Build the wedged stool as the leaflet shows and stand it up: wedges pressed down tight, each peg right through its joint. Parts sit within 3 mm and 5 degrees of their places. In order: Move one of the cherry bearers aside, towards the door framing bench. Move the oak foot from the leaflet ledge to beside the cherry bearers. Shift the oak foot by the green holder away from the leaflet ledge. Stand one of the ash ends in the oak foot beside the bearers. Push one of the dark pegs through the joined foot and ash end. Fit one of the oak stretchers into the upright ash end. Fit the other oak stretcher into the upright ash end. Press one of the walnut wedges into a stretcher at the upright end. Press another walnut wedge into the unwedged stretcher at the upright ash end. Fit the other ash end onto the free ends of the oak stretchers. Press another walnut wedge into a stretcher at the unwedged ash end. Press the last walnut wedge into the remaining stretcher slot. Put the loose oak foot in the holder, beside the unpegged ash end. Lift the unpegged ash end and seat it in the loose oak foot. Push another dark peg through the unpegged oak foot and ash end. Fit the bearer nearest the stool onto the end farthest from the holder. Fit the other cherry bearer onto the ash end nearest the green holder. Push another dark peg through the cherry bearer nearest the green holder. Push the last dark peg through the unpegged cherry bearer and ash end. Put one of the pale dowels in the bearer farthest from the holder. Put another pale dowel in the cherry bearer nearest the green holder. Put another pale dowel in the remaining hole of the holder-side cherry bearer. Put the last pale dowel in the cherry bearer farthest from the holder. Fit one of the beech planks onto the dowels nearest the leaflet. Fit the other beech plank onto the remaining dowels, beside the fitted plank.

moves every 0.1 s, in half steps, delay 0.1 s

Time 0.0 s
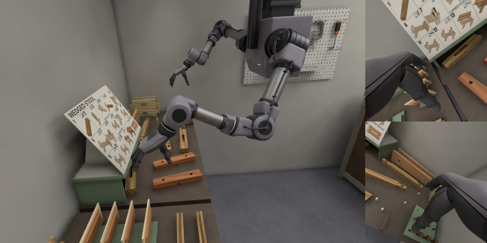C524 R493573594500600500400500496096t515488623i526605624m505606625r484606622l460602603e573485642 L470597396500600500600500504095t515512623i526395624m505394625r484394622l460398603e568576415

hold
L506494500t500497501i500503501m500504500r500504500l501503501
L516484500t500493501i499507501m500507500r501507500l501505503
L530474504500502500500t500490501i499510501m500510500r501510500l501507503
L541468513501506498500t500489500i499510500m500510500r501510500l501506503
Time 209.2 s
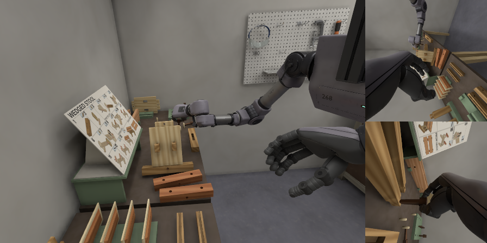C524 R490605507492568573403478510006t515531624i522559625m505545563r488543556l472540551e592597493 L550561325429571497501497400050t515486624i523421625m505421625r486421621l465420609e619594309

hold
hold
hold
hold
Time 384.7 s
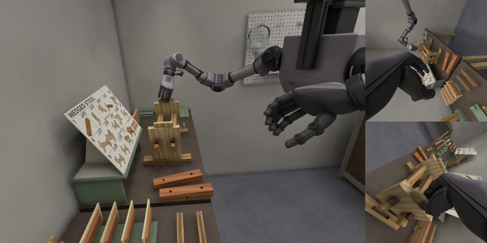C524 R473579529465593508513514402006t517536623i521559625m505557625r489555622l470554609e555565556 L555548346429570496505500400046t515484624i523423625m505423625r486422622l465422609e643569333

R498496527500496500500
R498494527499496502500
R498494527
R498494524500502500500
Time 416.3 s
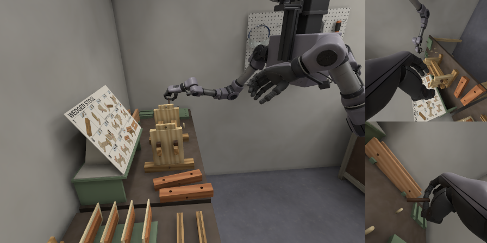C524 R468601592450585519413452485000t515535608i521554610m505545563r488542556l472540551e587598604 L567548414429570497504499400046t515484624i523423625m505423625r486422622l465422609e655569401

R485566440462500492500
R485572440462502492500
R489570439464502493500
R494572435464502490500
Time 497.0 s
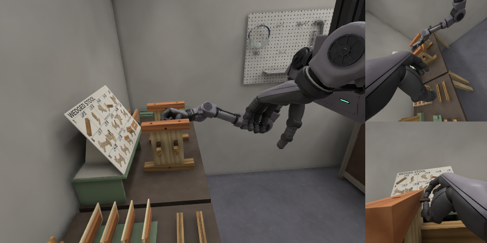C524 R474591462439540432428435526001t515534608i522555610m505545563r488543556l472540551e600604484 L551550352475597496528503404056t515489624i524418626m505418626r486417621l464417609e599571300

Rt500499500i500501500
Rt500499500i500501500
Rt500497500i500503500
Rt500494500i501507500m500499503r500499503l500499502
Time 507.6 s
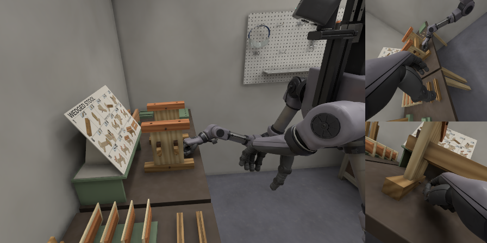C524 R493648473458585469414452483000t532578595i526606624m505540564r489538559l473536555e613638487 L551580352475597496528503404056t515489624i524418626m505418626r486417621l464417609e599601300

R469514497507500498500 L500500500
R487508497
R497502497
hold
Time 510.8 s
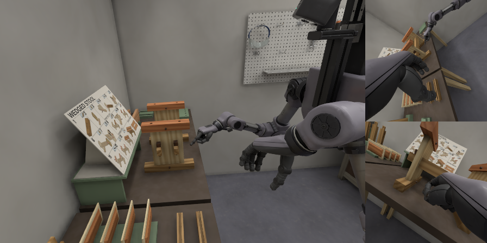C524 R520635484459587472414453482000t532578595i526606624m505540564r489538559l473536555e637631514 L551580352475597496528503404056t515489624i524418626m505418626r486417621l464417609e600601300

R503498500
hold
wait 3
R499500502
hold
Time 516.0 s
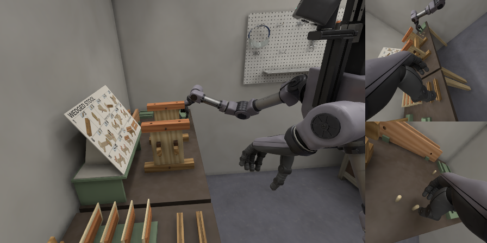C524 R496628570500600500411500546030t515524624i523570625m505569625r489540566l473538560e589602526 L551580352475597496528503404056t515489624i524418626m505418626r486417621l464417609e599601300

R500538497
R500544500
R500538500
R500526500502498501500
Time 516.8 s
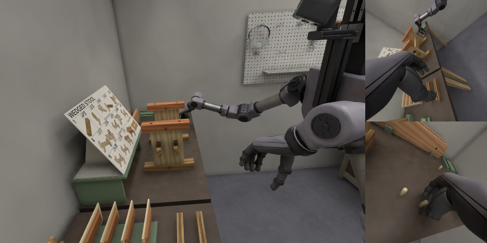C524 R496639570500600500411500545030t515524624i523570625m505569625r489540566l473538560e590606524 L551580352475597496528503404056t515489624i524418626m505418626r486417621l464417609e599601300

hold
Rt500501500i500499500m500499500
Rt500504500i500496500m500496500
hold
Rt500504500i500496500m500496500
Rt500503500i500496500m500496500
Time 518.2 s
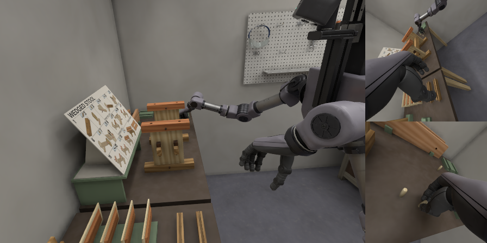C524 R496639570500600500411500545006t515534625i521555626m505555626r489540566l473538560e590606524 L551580352475597496528503404056t515489624i524418626m505418626r486417621l464417609e599601300

Rt500506498i500498499m500498498r500500499l500500499
Rt501511496i500497498m500497497r500500497l500500497
Rt501512496i500495498m500495497
Rr500500497l500500497
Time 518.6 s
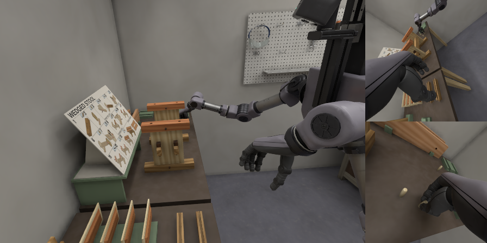C524 R496639570500600500411500545004t515536624i521555625m505555625r489540564l473538558e590606524 L551580352475597496528503404056t515489624i524418626m505418626r486417621l464417609e599601300

Rt500506498i500496498m500495498r500500497l500500498
Rl500500498
Rr500500497l500500498
Ri500497499l500501498
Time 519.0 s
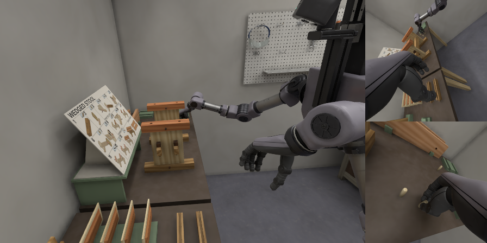C524 R496639570500600500411500545004t515535624i521554625m505555625r489540561l473538555e590606524 L551580352475597496528503404056t515489624i524418626m505418626r486417621l464417609e599601300

Rr500501497l500501498
R500492500
R500480500
R499464502r500501499l500501499
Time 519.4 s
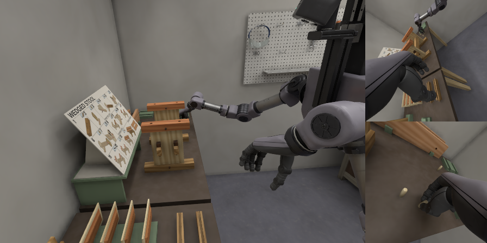C524 R496638569500600500411500545004t515536624i521554625m505555625r488541557l473539553e590605524 L551580352475597496528503404056t515489624i524418626m505418626r486417621l464417609e599601300

R500448500
R494432495
R487424487496498499500
R480414478493496499500
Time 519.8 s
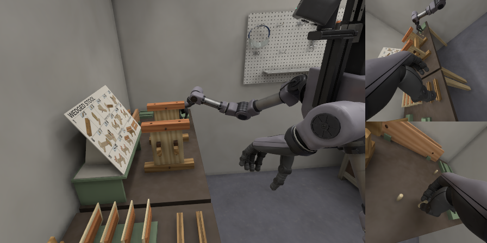C524 R495625569500600500410500545004t515536624i521554625m505555625r488542557l472539552e587600525 L551580352475597496528503404056t515489624i524418626m505418626r486417621l464417609e600601300

R477410475493494499500
R478404471493492499500
R482402469496492499500
R486400467496492499500
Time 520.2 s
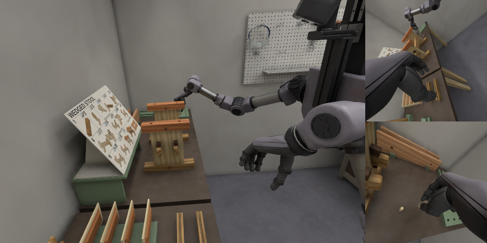C524 R491605563500600494408502540004t515536624i521554625m505555625r488542557l472539552e577590522 L551580352475597496528503404056t515489624i524418626m505418626r486417621l464417609e599601300

R490402468493492499500
R497402469493490499500
R501400467494490500500
R506402468494490500500
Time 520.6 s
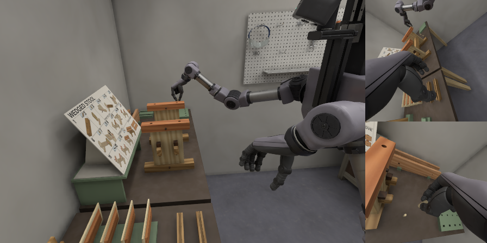C524 R489583555500600490406504534004t515536624i521554625m505555625r488542557l472539552e569578519 L551580352475597496528503404056t515489624i524418626m505418626r486417621l464417609e599601300

R509402468496488499500t500508498m500495498r500501499l500501499
R504414464496488499500
R494432454497488500500
R477464437500486500500i500496499
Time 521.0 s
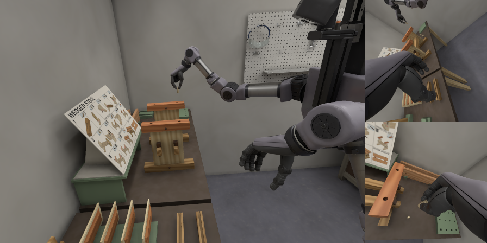C524 R490563548501599487403504526004t515536624i521554625m505555625r488543556l472540551e563566514 L551580352475597496528503404056t515489624i524418626m505418626r486417621l464417609e599601300

R460488423502484501500
R453504416502484501500
R451510412504486501500t501509497m500494497
R452512408504486501500
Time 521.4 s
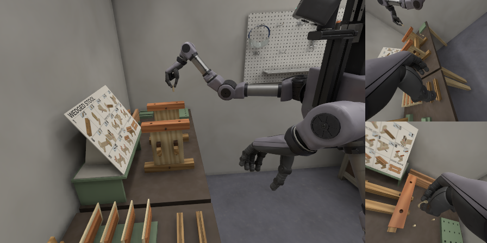C524 R481561531502599489401504514004t515536624i521554625m505555625r488543556l472540551e557564502 L551580352475597496528503404056t515489624i524418626m505418626r486417621l464417609e599601300

R455510405503484503500
R459510403503484503500
R463508404505484504500
R465508398505484504500
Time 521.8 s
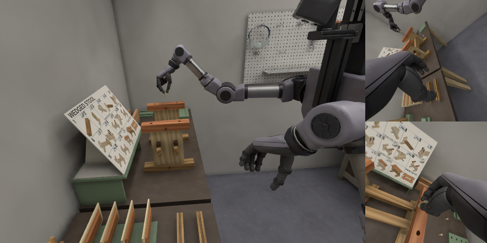C524 R472563509502600492400502502003t515536624i521554625m505555625r488543556l472540551e553564489 L551580352475597496528503404056t515489624i524418626m505418626r486417621l464417609e599601300

R470506399503484503500
R474504400506484502500
R478504398505484504500
R481504395505484504500
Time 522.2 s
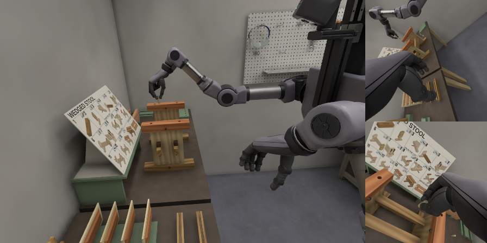C524 R465564487500600496401500490003t515536624i521554625m505555625r488543556l472540551e552564475 L551580352475597496528503404056t515489624i524418626m505418626r486417621l464417609e599601300

R484502395505484504500
R488500393505484504500
R493504400506486505500
R495514412505486504500
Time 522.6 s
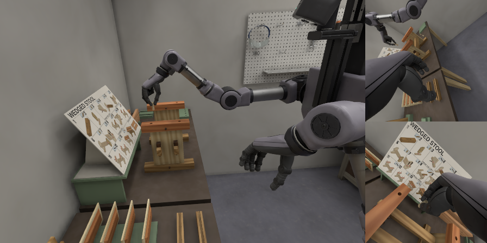C524 R462565464498600500403497478003t515536624i521554625m505555625r488543556l472540551e552563462 L551580352475597496528503404056t515489624i524418626m505418626r486417621l464417609e599601300

R497524429503488503500
R499528457
R501526483502498501500
R501516496
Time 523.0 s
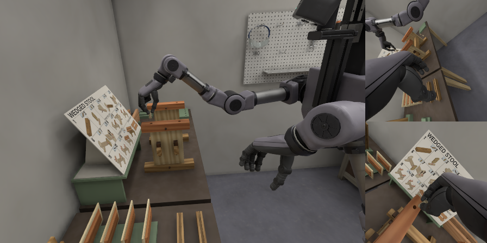C524 R461570452496600502404497472003t515536624i521554625m505555625r488543556l472540551e553567456 L551580352475597496528503404056t515489624i524418626m505418626r486417621l464417609e599601300

hold
hold
hold
R500502500
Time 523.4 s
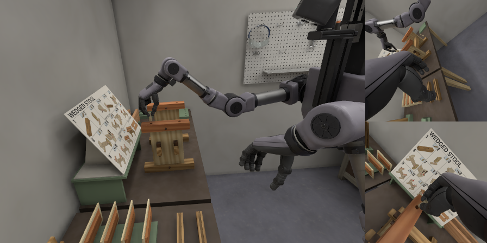C524 R461571451495600502404496471003t515536624i521554625m505555625r488543556l472540551e553567456 L551580352475597496528503404056t515489624i524418626m505418626r486417621l464417609e599601300

R499504502498500499500
R500508503497502500500
R500508503494502500500
R502510501494502500500
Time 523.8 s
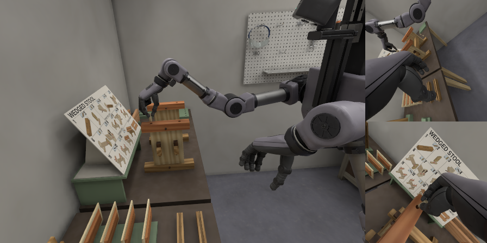C524 R461573452496600500404496472003t515536624i521554625m505555625r488543556l472540551e553569456 L551580352475597496528503404056t515489624i524418626m505418626r486417621l464417609e599601300

R499506502497502500500
R499506502497502500500
R502504501
R502506501
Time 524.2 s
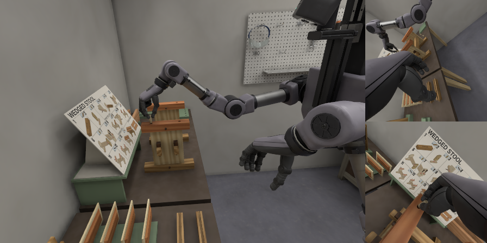C524 R461574452495600498404495473003t515536624i521554625m505555625r488543556l472540551e553571457 L551580352475597496528503404056t515489624i524418626m505418626r486417621l464417609e599601300

R500508500
R500510500
R500510500
R500510500
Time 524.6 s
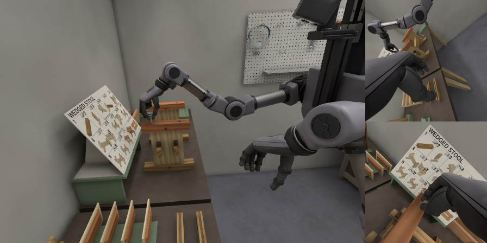C524 R462576452495600498404495473003t515536624i521554625m505555625r488543556l472540551e554572457 L551580352475597496528503404056t515489624i524418626m505418626r486417621l464417609e599601300

R500510500
R500512500t500508498
R500512500
R500510500
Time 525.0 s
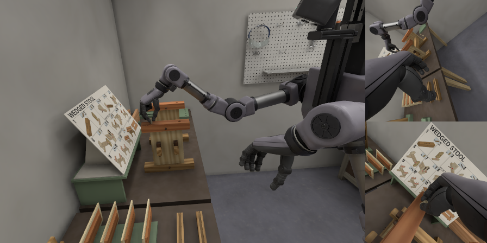C524 R462578452495600498404495473004t515536624i521554625m505555625r488543556l472540551e554574457 L551580352475597496528503404056t515489624i524418626m505418626r486417621l464417609e599601300

R500510500
R500508500
R500506500
hold
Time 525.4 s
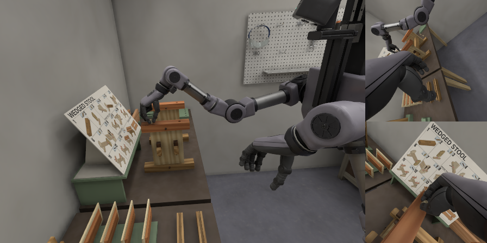C524 R461580452495600498404495473003t515536624i521554625m505555625r488543556l472540551e554575457 L551580352475597496528503404056t515489624i524418626m505418626r486417621l464417609e599601300

Rt500510497
Ri500495498
Rt500508498i500496499m500495498
Rt500502499i500499499m500498499
Rt500499500i500501500m500501500
hold
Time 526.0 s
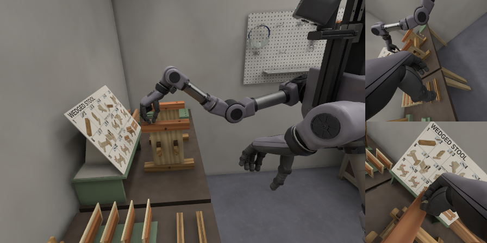C524 R461580452495600498404495473004t515535624i521554625m505555625r488543556l472540551e554575457 L551580352475597496528503404056t515489624i524418626m505418626r486417621l464417609e599601300

Rt500499500i500501500m500501500
Ri500501500m500501500
Rt500496500i500503500m500503500
Rt500492500i501510500m500508500r500499503l500499502
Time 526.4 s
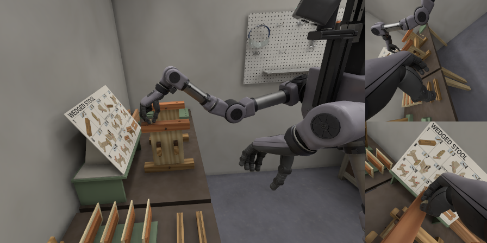C524 R461580452495600498404495473007t515534624i521556625m505557625r488543556l472540551e554575457 L551580352475597496528503404056t515489624i524418626m505418626r486417621l464417609e599601300

Rt500490500i501510500m500509500r500499505l500499504
Rt500490500i501506500m500506500r500499505l500499504
Rt499492501m500502500r500499505l500499505
Rt499494501r500499505l500499504
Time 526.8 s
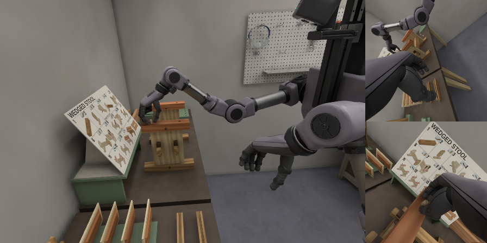C524 R461580452495600498404495473024t515526623i522565625m505566625r488542561l473539555e554575457 L551580352475597496528503404056t515489624i524418626m505418626r486417621l464417609e599601300

Rr500499504l500499504
Rl500499502
hold
R500500500t500494501i500504500m500503500
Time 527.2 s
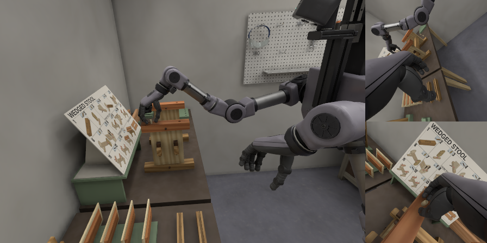C524 R461580452495600498404495473026t515524624i522565625m505566625r489540566l473538559e554575457 L551580352475597496528503404056t515489624i524418626m505418626r486417621l464417609e599601300

R502492501t500493501
R503480500m500503500
R503458500t500501500
R502444501t500505499
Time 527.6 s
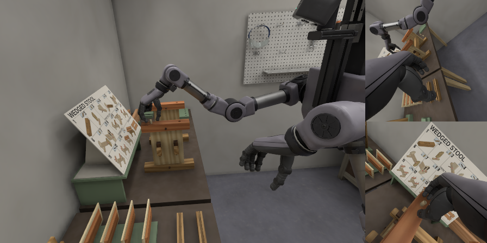C524 R462575452495600498404495473036t515518625i522569625m505569625r489540566l473538559e554572457 L551580352475597496528503404056t515489624i524418626m505418626r486417621l464417609e599601300

R502450501t500506499
R502468501t500504500
R503486500
hold
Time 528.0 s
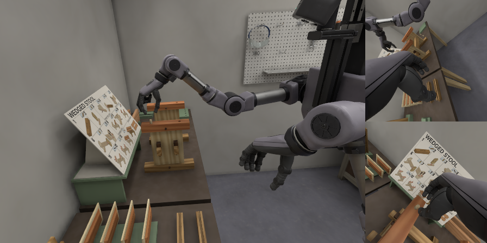C524 R462568452495600498404495473030t515524624i522569625m505569625r489540566l473538559e553566457 L551580352475597496528503404056t515489624i524418626m505418626r486417621l464417609e599601300

R500498500
hold
B501499499
B504492495
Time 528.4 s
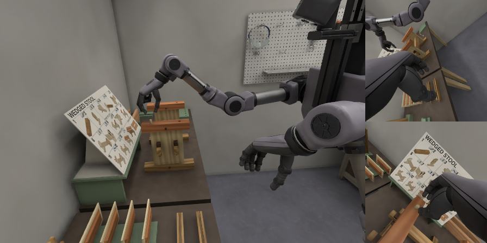C524 R462567452495600498404495474030t515524625i522569625m505569625r489540566l473538559e553566457 L551580352475597496528503404056t515489624i524418626m505418626r486417621l464417609e599601300

B509480488
B516467481
B521457475
B523451471
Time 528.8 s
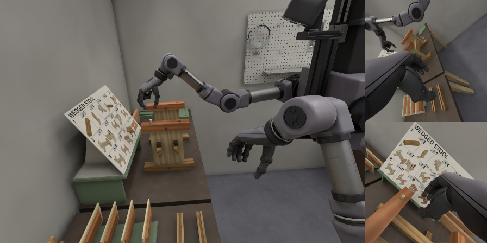C524 R458567475495600498402495479030t515524625i522569625m505569625r489540566l473538559e548566475 L541580370475597497523503403056t515489624i524418626m505418626r486417621l464417609e586601316

B524450470
B522453472
B519460476
B513473483
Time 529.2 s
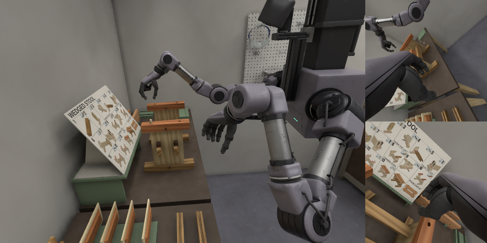C524 R453567513495600499401495487030t515524625i522569625m505569625r489540566l473538559e543566504 L526580401475597500515503401056t515489624i524418626m505418626r486417621l464417609e567601342

R502504494 B506487491
hold
hold
hold
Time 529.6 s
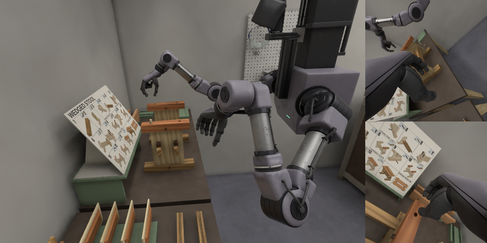C524 R453568518495600498401495489030t515524625i522569625m505569625r489540566l473538559e543566509 L525580405475597500513503401056t515489624i524418626m505418626r486417621l464417609e564601346

hold
hold
hold
R500502503
R500508513500502500500
